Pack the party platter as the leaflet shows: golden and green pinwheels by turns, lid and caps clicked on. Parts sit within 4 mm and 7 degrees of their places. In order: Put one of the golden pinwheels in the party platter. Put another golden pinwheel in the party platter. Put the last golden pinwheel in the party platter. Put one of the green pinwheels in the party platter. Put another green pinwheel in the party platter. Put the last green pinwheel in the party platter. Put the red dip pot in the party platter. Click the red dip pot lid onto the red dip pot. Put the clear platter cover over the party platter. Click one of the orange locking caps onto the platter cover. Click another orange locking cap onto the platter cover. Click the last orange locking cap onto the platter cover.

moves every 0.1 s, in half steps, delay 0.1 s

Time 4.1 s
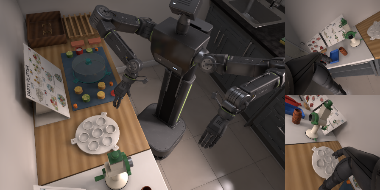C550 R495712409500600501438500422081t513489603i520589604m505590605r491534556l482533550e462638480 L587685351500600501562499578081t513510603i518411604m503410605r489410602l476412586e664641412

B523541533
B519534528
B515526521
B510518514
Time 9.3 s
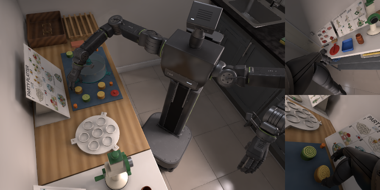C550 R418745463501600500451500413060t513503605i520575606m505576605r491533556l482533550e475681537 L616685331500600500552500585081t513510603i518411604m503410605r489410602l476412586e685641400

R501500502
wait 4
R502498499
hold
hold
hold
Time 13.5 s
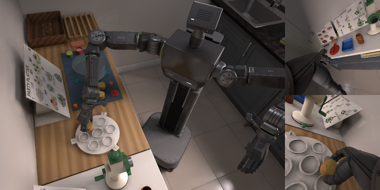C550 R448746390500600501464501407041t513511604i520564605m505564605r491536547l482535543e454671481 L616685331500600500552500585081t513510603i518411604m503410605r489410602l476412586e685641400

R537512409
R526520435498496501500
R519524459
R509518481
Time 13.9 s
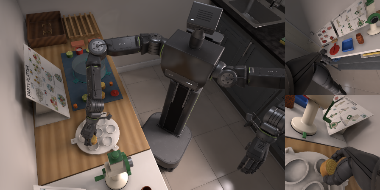C550 R455749373500600501467501406041t513511604i520564605m505564605r491536547l482535543e457672463 L616685331500600500552500585081t513510603i518411604m503410605r489410602l476412586e685641400

hold
hold
hold
hold
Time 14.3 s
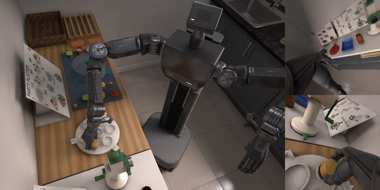C550 R456751370500600500467500405041t513511604i520564605m505564605r491536547l482535543e458674460 L616685331500600500552500585081t513510603i518411604m503410605r489410602l476412586e685641401

hold
hold
R499498504
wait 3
R499504503
R499508503
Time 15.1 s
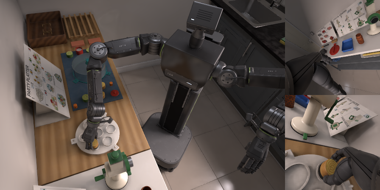C550 R456751371500600500467500405041t513511604i520564605m505564605r491536547l482535543e458674461 L616685331500600500552500585081t513510603i518411604m503410605r489410602l476412586e685641400

R499514503
R501516502t501511499i499495499m500494499
R501516502t500504500i500498500m500498500
R501512502t500499500i500501500m500501500
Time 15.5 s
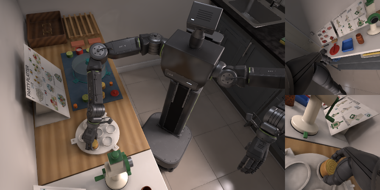C550 R456753371500600500467500405042t513510604i520564605m505564605r491536547l482535543e458675460 L616685331500600500552500585081t513510603i518411604m503410605r489410602l476412586e685641400

Rt500499500i500501500m500501500
Rt500499500i500502500m500502500
Rt500498500i500502500m500502500
Rt500496500i500504500m500504500
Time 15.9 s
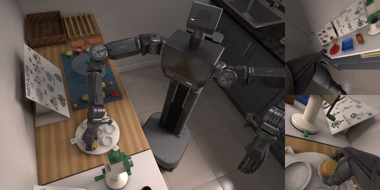C550 R456755371500600500467500405048t513507605i520567605m505567605r491536547l482535543e458676460 L616685331500600500552500585081t513510603i518411604m503410605r489410602l476412586e685641400

hold
R501496502t500499500i500504500m500503500r500500503l500499503
R499480504t500501500i500502500m500502500r500499503
R497458509t500502500r500498506l501498505
R489444531500496500500l500500503
R478442557500492500500t500498500i500503500m500504500r500500503l500500502
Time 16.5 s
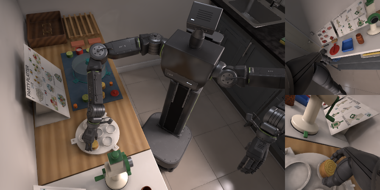C550 R456752371500600500467500405053t513506605i520571605m505571605r491534551l482534546e458675461 L616685331500600500552500585081t513510603i518411604m503410605r489410602l476412586e685641400

R469456591500486500500t500497500i500504500m500505500r500500502l500500501e482468591 Le499500498
R463472618500482500500l500500501
R464484635502480499500r500500502
R468488640501480497500l501500501
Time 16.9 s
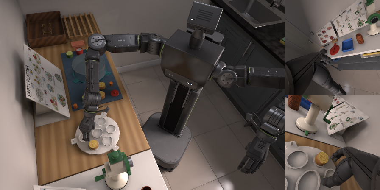C550 R451744384499600500474499403059t513504605i520575605m506575605r491534554l481533548e454670475 L616685331500600500552500585081t513510603i518411604m503410605r489410602l476412586e685641401

R475488642501480497500
R479488643499480498500
R485488643500480500500
R490490643502480499500l500499501
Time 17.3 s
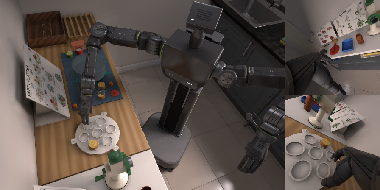C550 R445742408500600500485500401060t513503605i520575605m505576605r491534556l482533549e455671500 L616685331500600500552500585081t513510603i518411604m503410605r489410602l476412586e685641400

R497492645502480499500
R503496646502480499500
R509502646502480499500e577536614
R515506644502480499500
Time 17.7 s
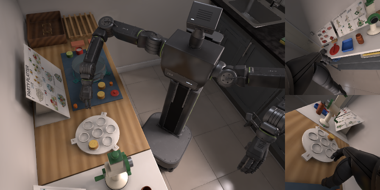C550 R444741432500600500497500400060t513503605i520575605m505576605r491534556l482532550e464675523 L616685331500600500552500585081t513510603i518411604m503410605r489410602l476412586e685641400

R523510642501480497500
R528512640501480497500
R531514628501480497500e592526574
R533514615502482499500e585524559
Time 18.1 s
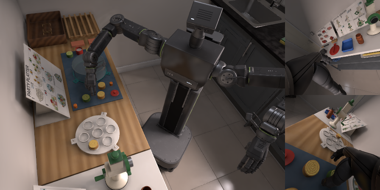C550 R447742457500600500509500400060t513503605i520575605m505576605r491534556l482532550e479681541 L616685331500600500552500585081t513510603i518411604m503410605r489410602l476412586e685641400

R531514593502486499500
R527514573502490499500
R518510545
hold
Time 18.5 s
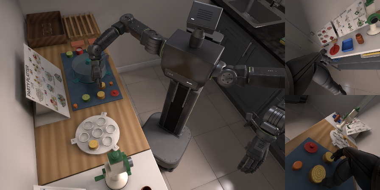C550 R452744474499600500517500402060t513503605i520575605m505576605r491534556l482532550e493684550 L616685331500600500552500585081t513510603i518411604m503410605r489410602l476412586e685641400

hold
hold
hold
hold
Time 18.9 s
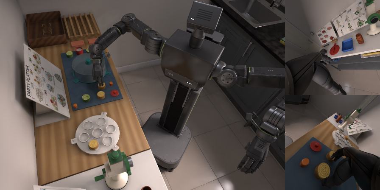C550 R453745476500600500519500402060t513503605i520575605m505576605r491534556l482532550e495684551 L616685331500600500552500585081t513510603i518411604m503410605r489410602l476412586e685641400

hold
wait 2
R500516500
R501534497
R501546497
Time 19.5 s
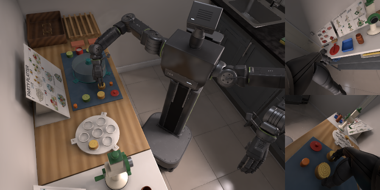C550 R453746476500600500518500402060t513503605i520575605m505576605r491534556l482532550e494684551 L616685331500600500552500585081t513510603i518411604m503410605r489410602l476412586e685641400

R502548499500498500500t500502500i500498500m500497500
R501540502t500508500i500492500m500492500
R501530502t500512500i500488500m500488500
R501518502t500511500i500488500m500488500
